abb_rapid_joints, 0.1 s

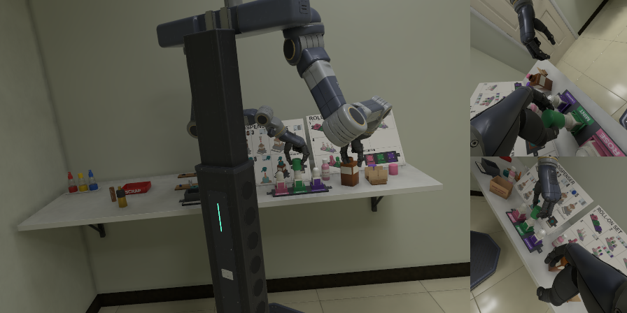R joints -59 -40 67 105 72 -73 -71, 304 -275 141, 0 0 -100, 49 87 0, 49, tips 15 15 124, 24 79 126, 7 79 125, -10 40 66, -22 39 59. L joints 53 28 -124 108 3 -57 15, 299 -45 130, 16 8 -98, -46 89 -1, 29, tips 15 -23 124, 24 -67 126, 6 -67 125, -10 -43 56, -22 -42 51. Torso joints 750. Base. Camera -987 -716 532, 77 59 -24, 58 -80 -12
T_ROB_R: MoveAbsJ [-58.6,-40.5,66.8,105.1,71.5,-72.7,-71.0], vmax, fine, tool0;
T_ROB_R: g_MoveTo 49.3;
T_ROB_R: Set_thumb [14.9,14.6,124.3];
T_ROB_R: Set_index [23.9,78.5,125.8];
T_ROB_R: Set_middle [6.7,79.2,125.5];
T_ROB_R: Set_ring [-9.8,40.0,65.9];
T_ROB_R: Set_little [-21.5,39.4,59.4];
T_ROB_L: MoveAbsJ [52.8,27.7,-124.4,108.1,3.4,-57.4,14.8], vmax, fine, tool0;
T_ROB_L: g_MoveTo 29.3;
T_ROB_L: Set_thumb [14.9,-22.5,124.4];
T_ROB_L: Set_index [23.7,-66.6,125.6];
T_ROB_L: Set_middle [5.5,-67.0,124.9];
T_ROB_L: Set_ring [-10.5,-43.0,55.6];
T_ROB_L: Set_little [-22.0,-41.7,50.5];
Set_torso [749.6];
Set_base [0.0,0.0,0.0];

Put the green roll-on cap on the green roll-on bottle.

T_ROB_R: Set_thumb [14.9,14.7,124.3];
T_ROB_R: Set_index [23.9,78.3,125.8];
T_ROB_R: Set_middle [6.6,79.3,125.5];
T_ROB_R: Set_ring [-9.8,40.1,65.4];
T_ROB_R: Set_little [-21.3,39.4,59.5];
T_ROB_L: MoveAbsJ [53.2,27.6,-125.9,105.5,2.4,-54.6,15.9], vmax, fine, tool0;
T_ROB_L: g_MoveTo 14.9;
T_ROB_L: Set_thumb [16.9,-45.3,118.6];
T_ROB_L: Set_index [21.9,-53.9,121.7];
T_ROB_L: Set_middle [6.2,-57.7,122.1];
T_ROB_L: Set_ring [-10.7,-43.2,55.3];
T_ROB_L: Set_little [-21.3,-40.8,51.1];
